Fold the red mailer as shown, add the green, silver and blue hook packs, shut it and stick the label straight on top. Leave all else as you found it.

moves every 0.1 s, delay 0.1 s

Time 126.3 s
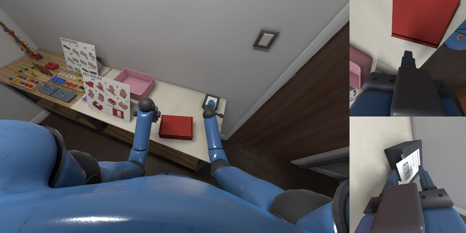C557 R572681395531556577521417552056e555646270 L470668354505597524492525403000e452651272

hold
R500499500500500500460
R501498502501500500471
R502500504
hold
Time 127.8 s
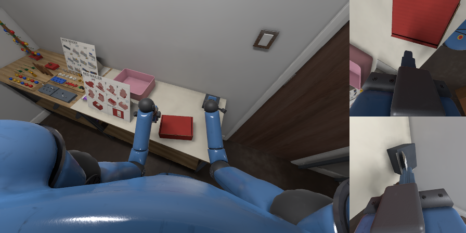C557 R564662387525568569523426564000e554646270 L470668354505597525492525404000e452651272

R458485473487494504500
R456491472490493503500
R455495471493493502500
R455499470496493501500
R456501471499493500500
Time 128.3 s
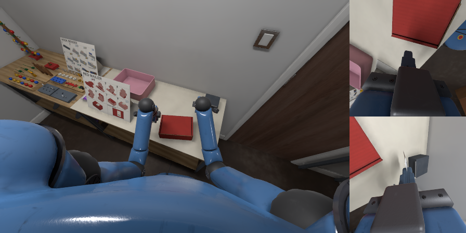C557 R540656371513581558518441579000e549646269 L470668354505597525491525404000e452651271

R456504472502494500500
R457507473505495499500
R459509473509496499500
R460510473512496499500
R460511473514496499500
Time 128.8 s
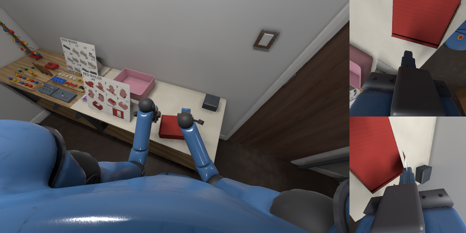C557 R516659356509574567509433573000e546650256 L470668354505597525491525404000e452651271

R463512474514497499500 L501500500501500500500
R477515482513498499500 L509501503
R493518491512499499500 L520501506499500500500
R500520494509499500500 L532502510496500499500
R500520493506499500500 L541503511495500499500
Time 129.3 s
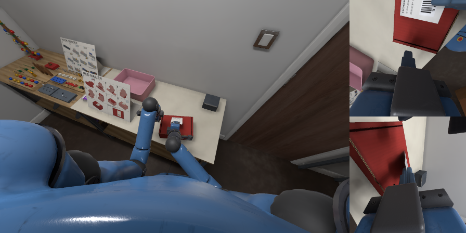C557 R503667346507555583504417555000e552652241 L476668356505597524492525403000e454650273

R500521493503500500500 L545507506494500500500
R500520493 L545512498493500500500
R500517494 L543516491492500500500
R499512496 L538518487492500501500
R500506498 L522517490494500502500
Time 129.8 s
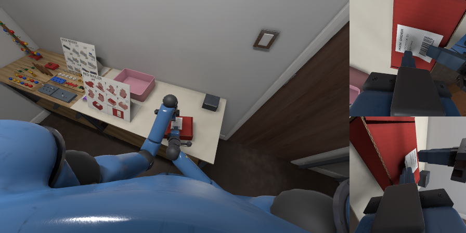C557 R503678342507552585504414551000e556652237 L500675355505599511492511401000e463647283

L506515495495500502500
L500513498496500502500
L499512499497500501500
L500507499498500501500
hold
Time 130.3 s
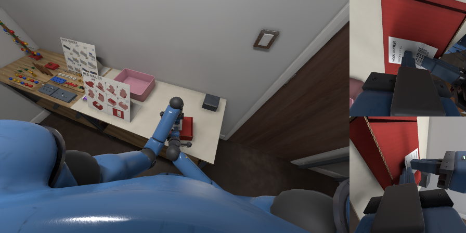C557 R503679342507552585504414552000e556652237 L504681353501600503492503400000e466646285

hold
R499498500500500500512
R499497500
hold
R501497500
R507496497
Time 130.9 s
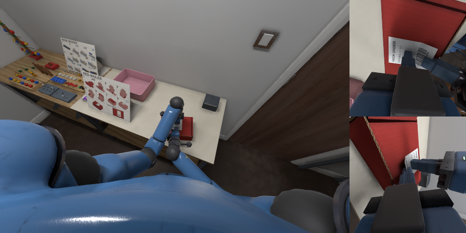C557 R503678342507552585504415552008e556652237 L504681353500600503492503400000e466646285

R515497492
R524495490
R531494489498500500500 L500505499500500499540
R534493491496500500500 L499499499502500499540
R535491493495500500500 L499493498502500498540
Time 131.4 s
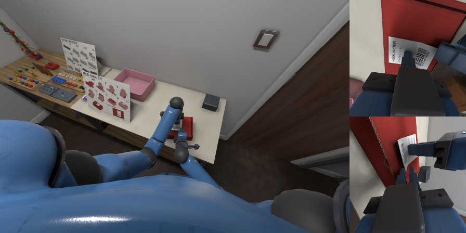C557 R515676337507554584504416553012e563652230 L504681353501600504492504400000e466646285

R535490494494500500500 L500492499502500498540
R533490495494501500500 L500496498501500500540
R527492496495501500500 L499500496500500500540
R519495497496500500500 L499501494500500500539
R510497499 L499504496499500500500
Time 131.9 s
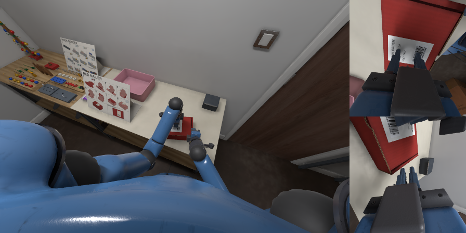C557 R532671334506562578505422562012e565650220 L504679351502600506492506401046e465647283

R503499500 L500507499498500501500
L500507500498500501500
L500506500498500501500
L500506500
hold
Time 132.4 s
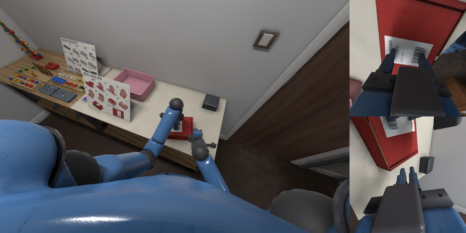C557 R534670334507563578505422563012e565650219 L504681351501600503492503400063e465646284

L500506500499500500500
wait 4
R501501502
hold
hold
hold
R504497500500500500506 L500496500503500498500
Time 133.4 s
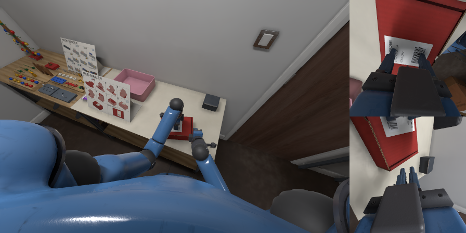C557 R534670335507563578505422563012e565650219 L504681351500600503492503400063e465646284

R509494500500500500519 L498485500507500496500
R515490499 L489473500510500494500
R519488498500500500525 L478468499511500494500
R520487497 L467474498510500496500
R519487498500500500506 L459481499509500499500
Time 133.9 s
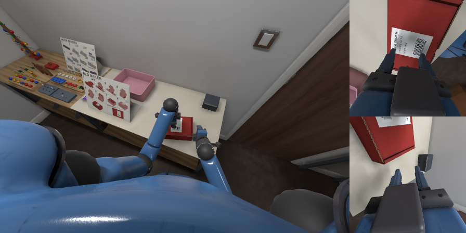C557 R540667334506563577505422563044e563649216 L499671350508598517492517402063e460649277

R516490499 L456485500507500500500
R511493500 L458487500506499501500
R506496500 L466489500505499502500
L476492500504500502500
L488496500502500501500
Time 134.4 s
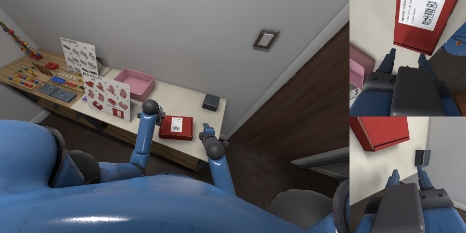C557 R547662333506563577505422563050e561649213 L477662350509595530493531405063e453651269

hold
hold
hold
L500500500
hold
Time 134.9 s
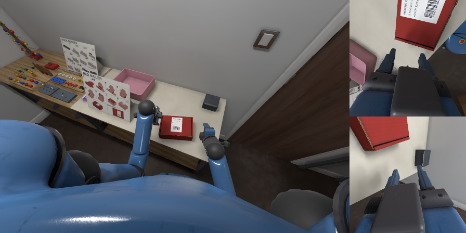C557 R547662333506563577505422563050e561649213 L474661350508594532493532406063e452651268

R499500499
hold
hold
hold
hold
hold
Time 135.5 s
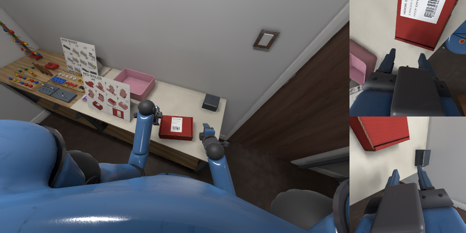C557 R547662333506563577505422563050e561649213 L474661350508594532493532406063e452651268

hold
hold
hold
hold
hold
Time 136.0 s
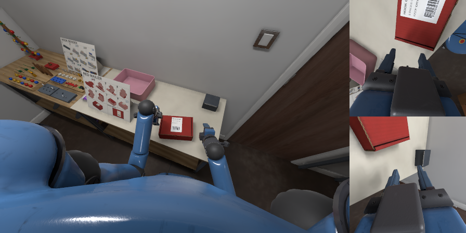C557 R547662333506563577505422563050e561649213 L474661350508594532493532406063e452651268

done
